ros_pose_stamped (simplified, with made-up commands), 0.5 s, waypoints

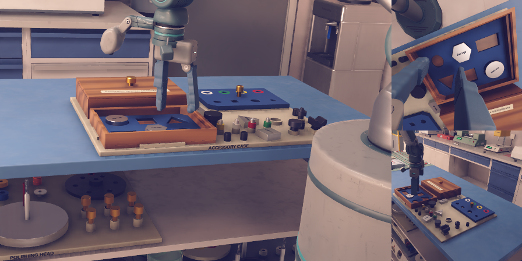R 335 449 79, 0 1 -100, 24 97 1, 57. Base. Camera -906 343 455, 94 2 -33, 5 -100 8
pose: {position: {x: 0.3350, y: 0.4493, z: 0.0791}, orientation: {x: -0.120, y: -0.993, z: -0.005, w: 0.001}}
gripper: {position: 0.0573}
base: {forward: 0.0000, left: 0.0000, turn_left: 0.000}

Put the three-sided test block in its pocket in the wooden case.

pose: {position: {x: 0.4630, y: 0.2908, z: 0.0704}, orientation: {x: -0.356, y: -0.935, z: -0.004, w: -0.001}}
base: {forward: 0.0000, left: 0.0001, turn_left: 0.000}
